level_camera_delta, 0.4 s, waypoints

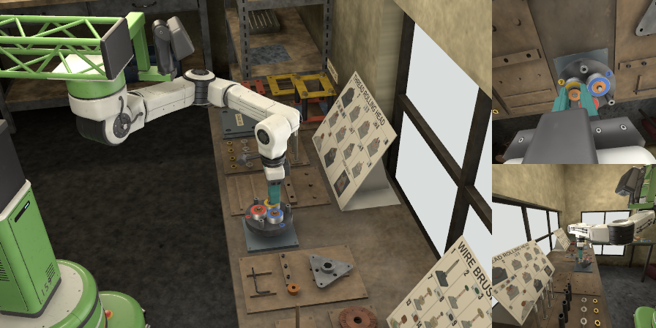R 29 1040 1291, 0 100 1, 12 1 -99, 25. Base. Camera 1962, -3 58 81, 100 5 0

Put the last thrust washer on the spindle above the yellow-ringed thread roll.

R500510500499500501475 B500500500
